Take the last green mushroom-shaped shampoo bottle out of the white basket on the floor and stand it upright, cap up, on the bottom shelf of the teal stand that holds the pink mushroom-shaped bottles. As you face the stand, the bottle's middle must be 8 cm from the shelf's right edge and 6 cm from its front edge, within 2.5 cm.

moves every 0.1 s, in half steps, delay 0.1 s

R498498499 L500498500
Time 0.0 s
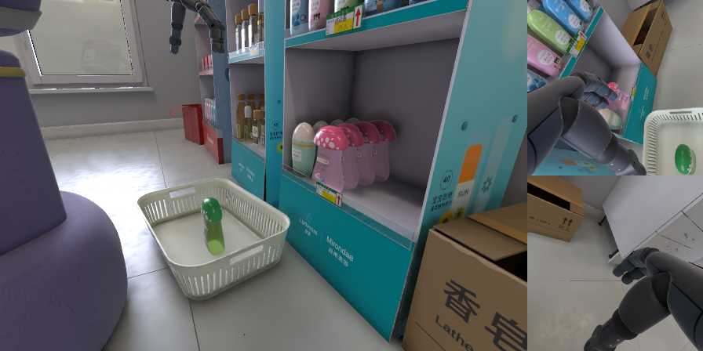C520 R458479202499600500595501469083t517489604i526592607m507592607e364452219 L463482393499600500405499532083t517511604i526408607m507408607e383406434

R498506499 L498504499
R497522501e499510487 L497518501e498522488
R499536502e497522475 L499532502e499532482
R500538500e500530474 L500538500e501534483
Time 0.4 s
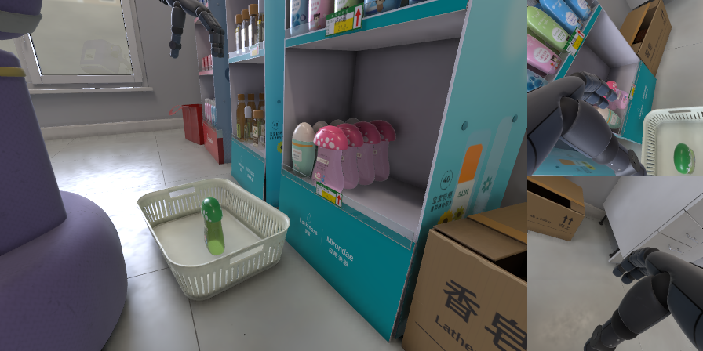C520 R457484202499600500595501469083t517489604i526592607m507592607e363455216 L463487393499600500405499532083t517511604i526408607m507408607e383410432

R500524500e500522480 L500528500e500526485
Re499508482 L498512499e498516490
Le502508496
hold
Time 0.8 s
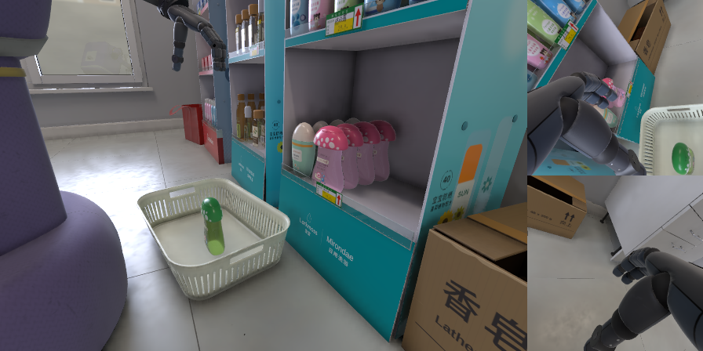C520 R458488202499600500595501469083t517489604i526592607m507592607e362457213 L463491392499600500405499532083t517511604i526408607m507408607e382413430

L499498502
hold
R500498500
hold
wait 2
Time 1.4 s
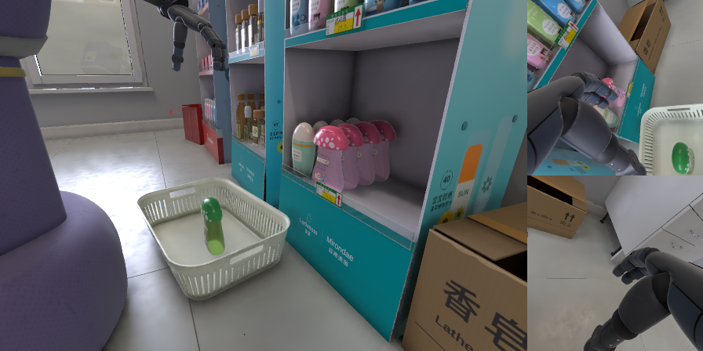C520 R458488202499600500595501469083t517489604i526592607m507592607e362457213 L463491392499600500405499532083t517511604i526408607m507408607e382413430

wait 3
L499500502
L501504507501496498500
L502510516503492499500
L503518523503486497500e496518490
L505526530503482497500e498520490
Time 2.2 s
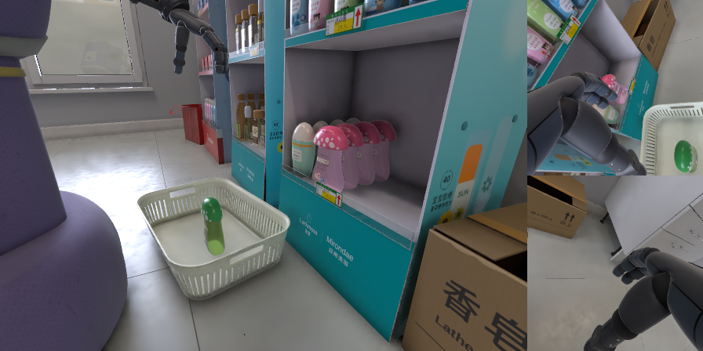C520 R458488202499600500595501469083t517489604i526592607m507592607e362457213 L464493396500600502403499526083t517511604i526408607m507408607e381415428

L506532537506478496500e495524487
L506538544506474496500e493532480
L502546546506472496500e489538474
Re500498500 L498550547507470494500e491542470
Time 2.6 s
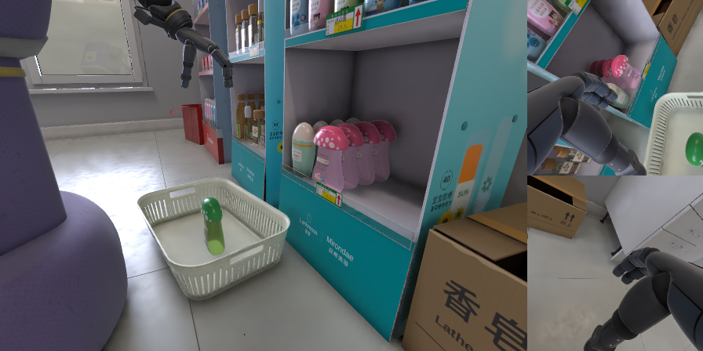C520 R458488202499600500595501469083t517489604i526592607m507592607e362457213 L465502404502600506400501508083t517511604i526408607m507408607e380421424

L495558543507468494500e492544466
L492562536505468493500e498548464
L488566529503470493500e499550461
L486568522504472495500e503552458
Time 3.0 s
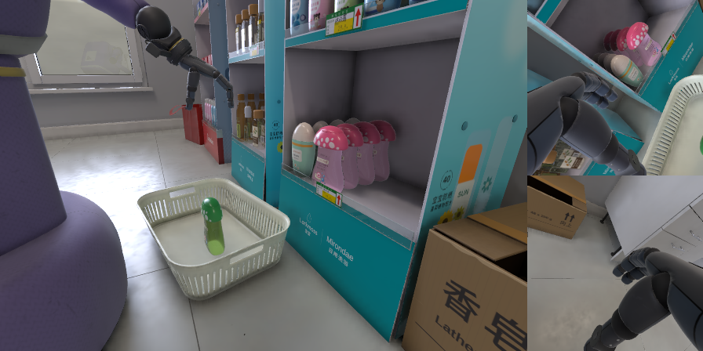C520 R458488202499600500595501469083t517489604i526592607m507592607e362457213 L464516413505599511401506485083t517511604i526408607m507408607e378431416

L486566513506476496500e504552454
L486568507508480497500e506552450
L487566499510484498500e511550453
L491562490510486498500e515548454
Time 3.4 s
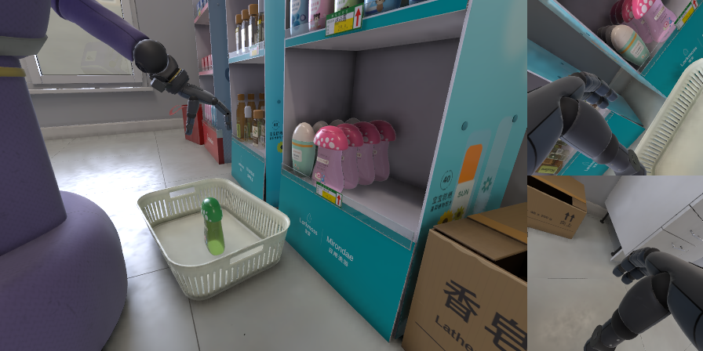C520 R458488202499600500595501469083t517489604i526592607m507592607e362457213 L461531414505598517405510470083t517511604i526408607m507408607e379442406

L494558478508488497500e518546453
L496556468505492498500e519542454
L498550462505496498500e521538455
L501546457503498497500e520534457
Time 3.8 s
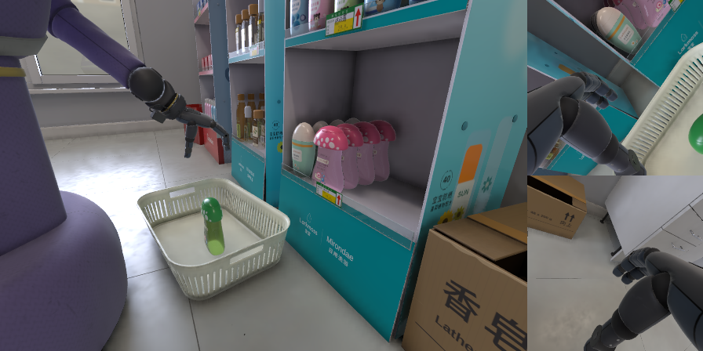C520 R458488202499600500595501469083t517489604i526592607m507592607e362457213 L460543408506597522407513465083t517511604i526408607m507408607e383451396

L502542453503498497500e522532459
L504536454502500496500e520528463
L506530455
L505524457499502497500
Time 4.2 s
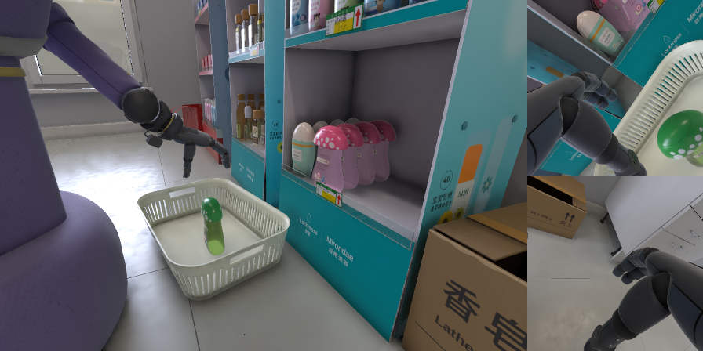C520 R458488202499600500595501469083t517489604i526592607m507592607e362457213 L461551398508597523408516465083t517511604i526408607m507408607e387457387

L505518463499504497500
L506514470
L505510478
L501504487
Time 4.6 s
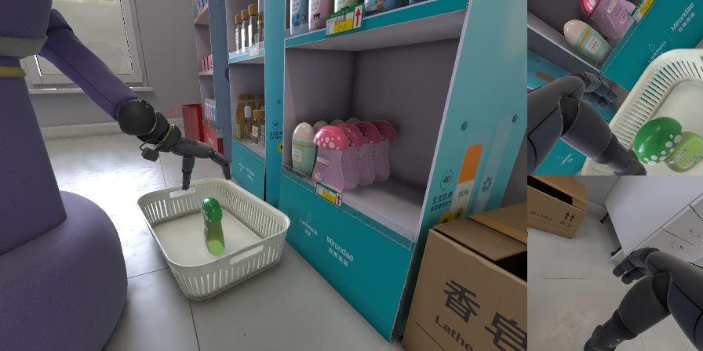C520 R458488202499600500595501469083t517489604i526592607m507592607e362457213 L463555391510597522407517466083t517511604i526408607m507408607e389459383

hold
hold
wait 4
L499496502
hold
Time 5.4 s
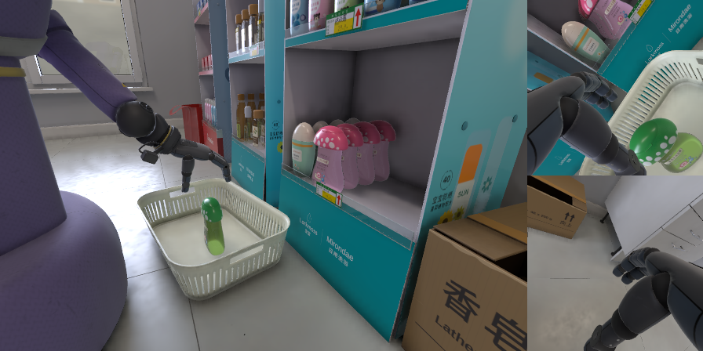C520 R458488202499600500595501469083t517489604i526592607m507592607e362457213 L462555391509597522407517466083t517511604i526408607m507408607e389459383

hold
hold
L504530502493500497500t500489501i500512500m500512500e532512522
L506562502487500495500e565522542
L506574507487500495500t500487501i500511500m500511500e584528538
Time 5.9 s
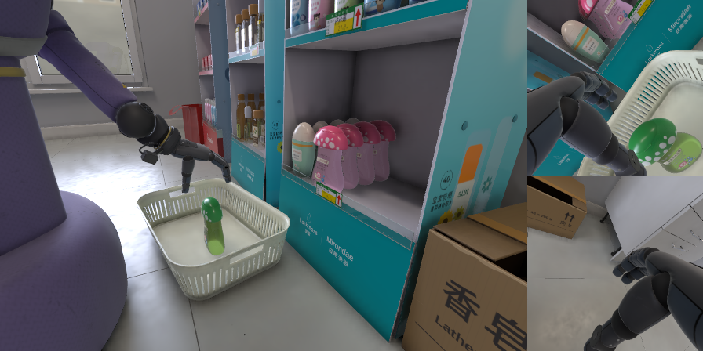C520 R458488202499600500595501469083t517489604i526592607m507592607e362457213 L463560391511598519408517466076t517505605i526414607m507414607e396461387

L506572507491500496500t500488500i500511500m500511500
L504558506t500487500i500512500m500512500
L502540505t500488500i500512500m500512500
L499520502t500489500i500512500m500512500
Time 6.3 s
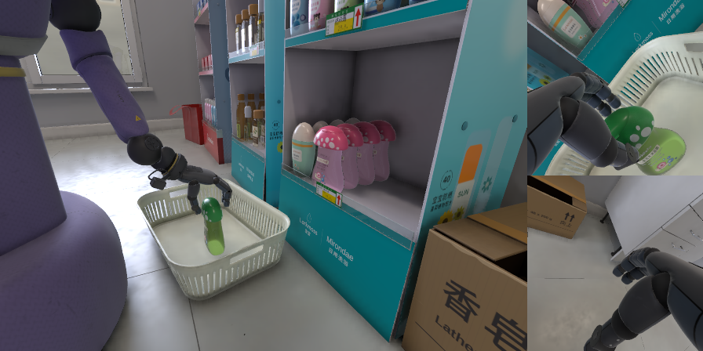C520 R458488202499600500595501469083t517489604i526592607m507592607e362457213 L464574392513598514408518465047t517491606i526428607m507428607e412466388

Lt500496499i500502499m500501499
Lt502484498i500508498m500503499
Lt503472494i500515495m500507498
L500496500t503471493i500518495m500509498
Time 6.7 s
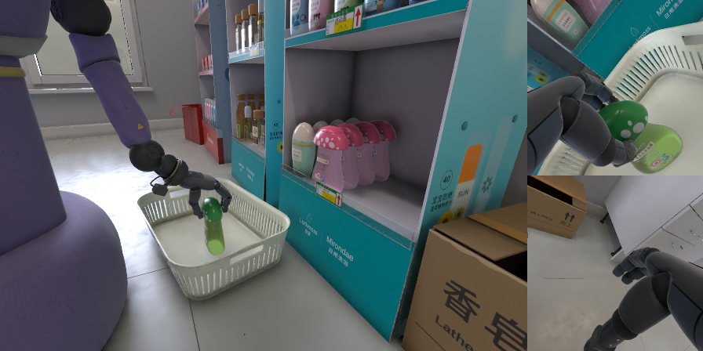C520 R458488202499600500595501469083t517489604i526592607m507592607e362457213 L464575392513598514408517465042t517489605i526431607m507431607e413467387

L500472500t503469492i500522493m500512497
L503444499m500513497e439478526
L503418499501500498500i500522494e431466545
L503406497i500521494m500512498e436460549
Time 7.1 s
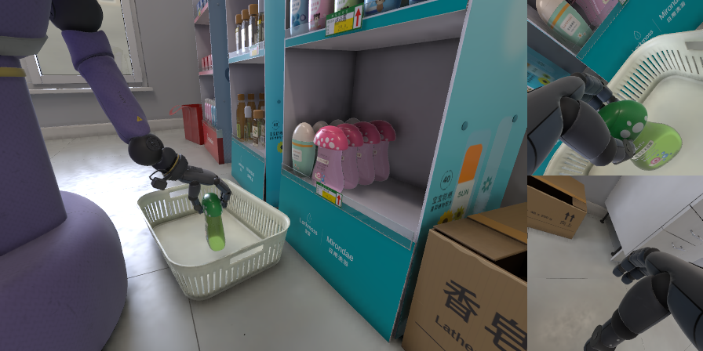C520 R458488202499600500595501469083t517489604i526592607m507592607e362457213 L465568392513598514408517465040t516488606i526432606m507432606e402462393

L502400496e439458542
L507394494e445458538
L516390487e457462534
L530392476502502496500e477472529
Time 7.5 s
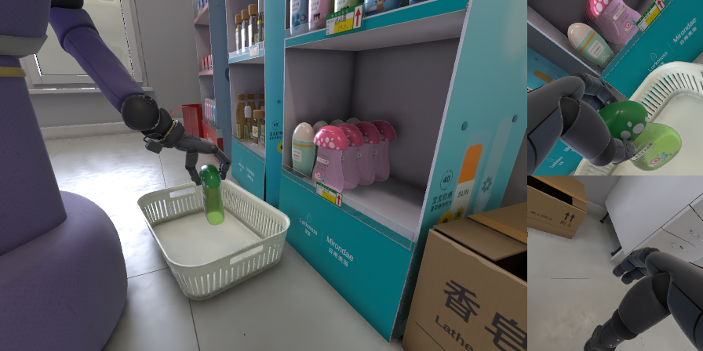C520 R458488202499600500595501469083t517489604i526592607m507592607e362457213 L465547391513598514408517465040t516488606i526432606m507432606e390453402

L542400463
L553416451
L566434441501502498500
L575450434502502496500e550540473
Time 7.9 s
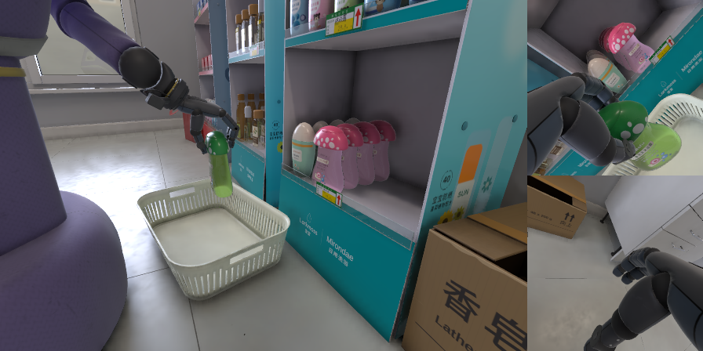C520 R458488202499600500595501469083t517489604i526592607m507592607e362457213 L475528382514598515408518466040t516488606i526432606m507432606e392453403

L579464431502502496500t505468491m500511498e559546464
L582472428502502496500e565548454
L580476428500502496500e569546449
L584476429e587540463
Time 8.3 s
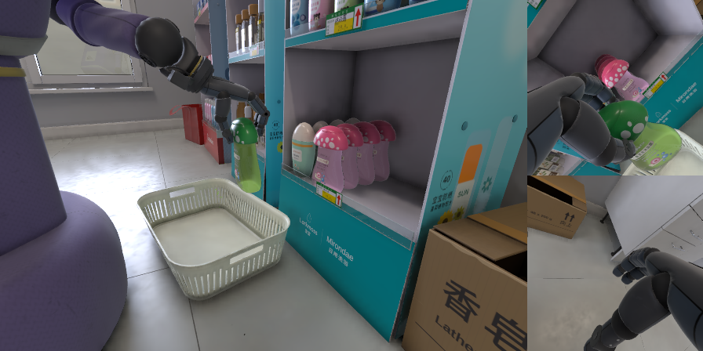C520 R458488202499600500595501469083t517489604i526592607m507592607e362457213 L492521367516597516408521467040t516488606i526432606m507432606e405463393

L584478434501502498500e594532463
L587478437501502498500e597524461
L589482438501502498500e602516463
L590486447502502496500e599510461
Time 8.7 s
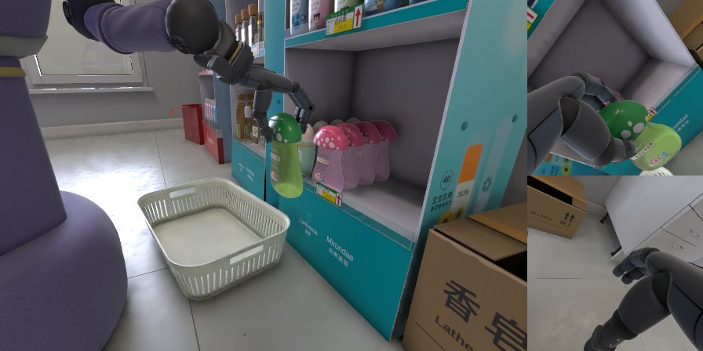C520 R458488202499600500595501469083t517489604i526592607m507592607e362457213 L511518352518597516408522469040t517488606i526432606m507432606e426469386

L584488455e596502469
L572490463e583496474
L553490477
L524494489498502499500
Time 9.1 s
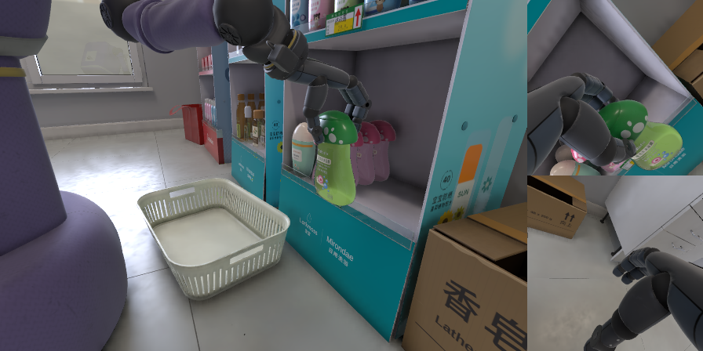C520 R458488202499600500595501469083t517489604i526592607m507592607e362457213 L528516343520597517408524469040t517488606i526432606m507432606e442468379

L506494496
hold
hold
L499496502
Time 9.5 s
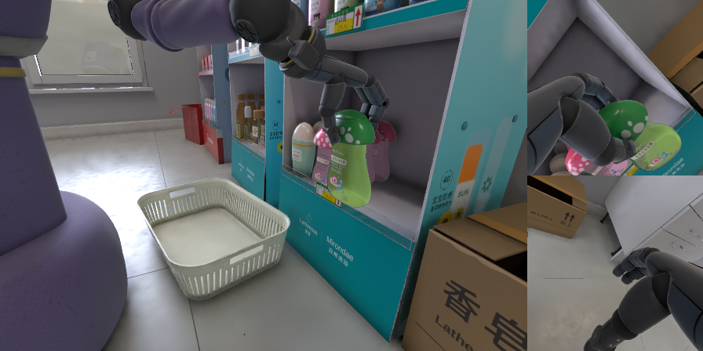C520 R458488202499600500595501469083t517489604i526592607m507592607e362457213 L530516342520597516408524470040t517488606i526432606m507432606e443468379

L507496505
L528496512
L549496518
L562494524501500498500
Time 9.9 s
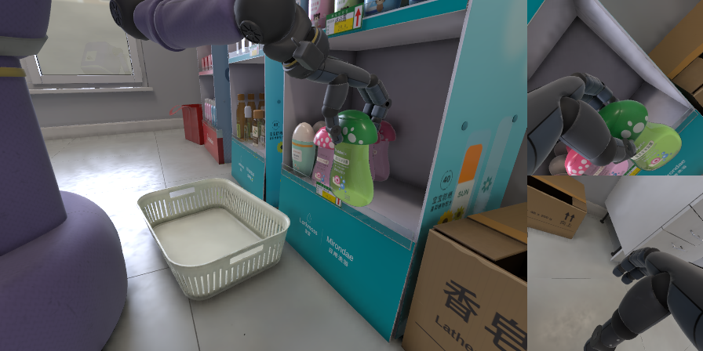C520 R458488202499600500595501469083t517489604i526592607m507592607e362457213 L534516344520597516408524470040t517488606i526432606m507432606e447467379

L565498525
L563504525499500502500
L559514525498502504500
L553524524498500506500
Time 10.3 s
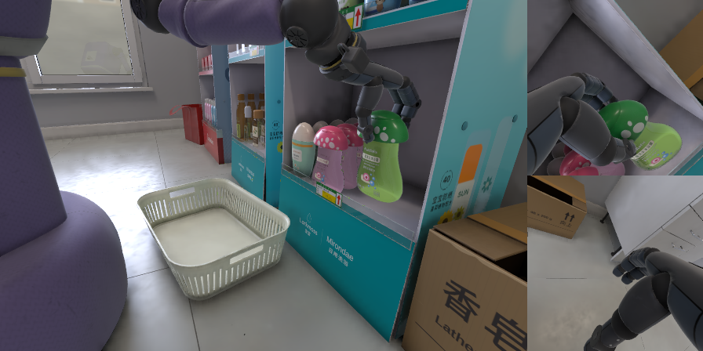C520 R458488202499600500595501469083t517489604i526592607m507592607e362457213 L548518349519597516407523470040t517488606i526432606m507432606e457464377

L545532521497500507500
L537532516496500505500
L526526511497500503500
L513520505
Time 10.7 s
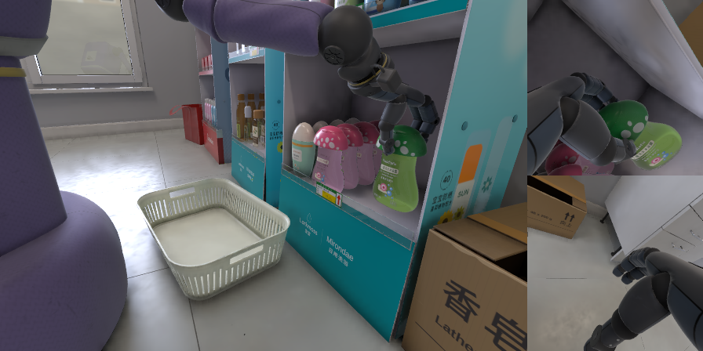C520 R458488202499600500595501469083t517489604i526592607m507592607e362457213 L558526353515598514407519470040t517488606i526432606m507432606e466460373

L506514502
hold
hold
hold
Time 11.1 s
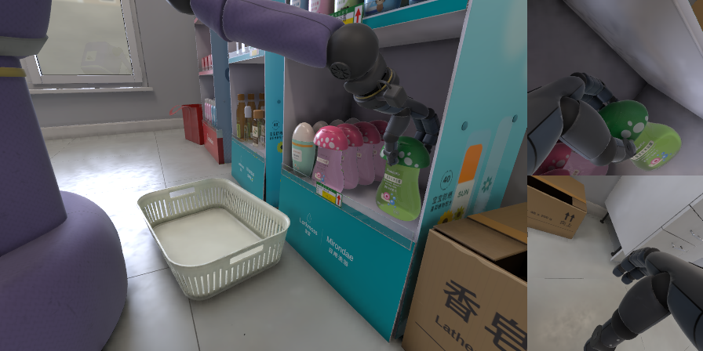C520 R458488202499600500595501469083t517489604i526592607m507592607e362457213 L559529353515598514406518470040t517488606i526432606m507432606e468459371

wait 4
Lt502481497i500513497m500507499
Lt500497500i500502500m500501500
Lt500502500i500498500m500498500
Lt500503500i500496500m500496500
Lt500508500i500492500m500492500
Lt500517499i500482499m500485500
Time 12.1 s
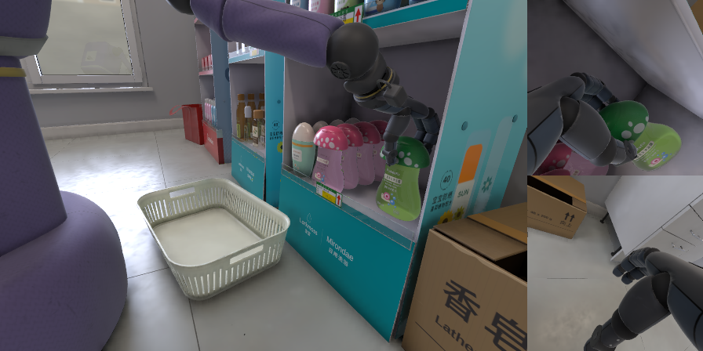C520 R458488202499600500595501469083t517489604i526592607m507592607e362457213 L559528353515598514406518470047t517491606i526429607m507429607e468459371

Lt500513499i500483499m500489500
Lt500506500i500490500
Li500499500
Li500502500
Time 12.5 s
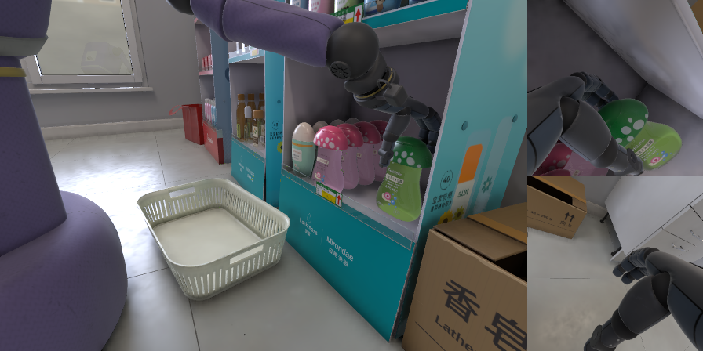C520 R458488202499600500595501469083t517489604i526592607m507592607e362457213 L559528353515598514406518470074t516504606i526415607m507415607e467459371

L497490501501500498500
L496472500505500489500
L484452497507502479500
L461444490509502473500e448524535
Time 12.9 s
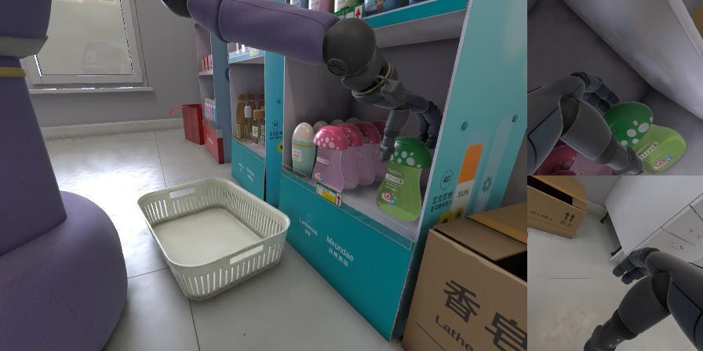C520 R458488202499600500595501469083t517489604i526592607m507592607e362457213 L558523353522596516408526471072t516504606i526416607m507416607e463462374

L438448483507500477500
L414468477504500486500
L404486475
L404496475
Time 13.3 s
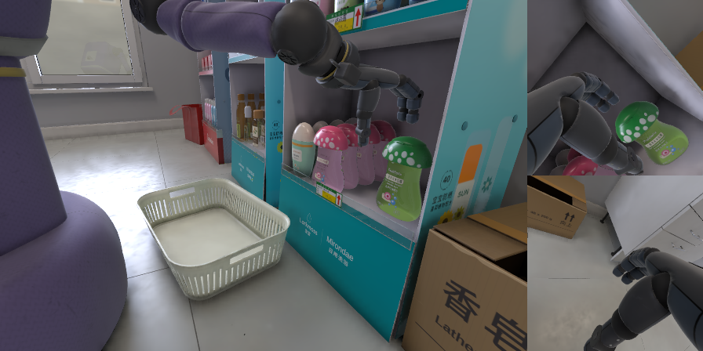C520 R458488202499600500595501469083t517489604i526592607m507592607e362457213 L541516349533592519411537472072t516504606i526416607m507416607e448467381

L414496477
L430496481
L451496488e472502504
L476498494
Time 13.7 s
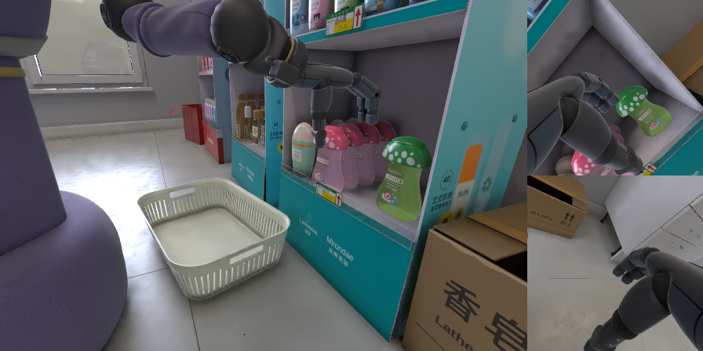C520 R458488202499600500595501469083t517489604i526592607m507592607e362457213 L526516345533592519411537472072t516504606i526416607m507416607e437469382

L494498500
hold
hold
hold
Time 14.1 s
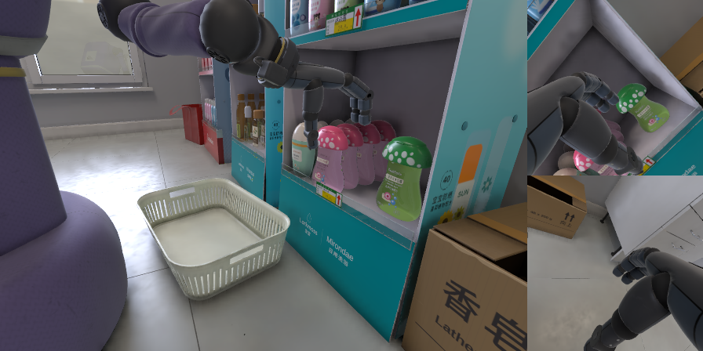C520 R458488202499600500595501469083t517489604i526592607m507592607e362457213 L526516344533592519411537472072t516504606i526416607m507416607e437469382

hold
hold
hold
hold
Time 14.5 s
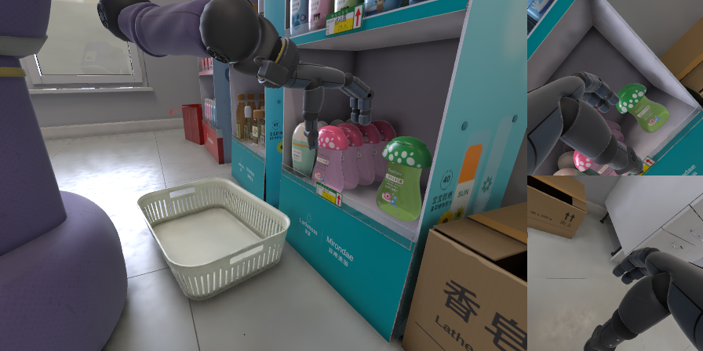C520 R458488202499600500595501469083t517489604i526592607m507592607e362457213 L526516344533592519411537472072t516504606i526416607m507416607e437469382

done
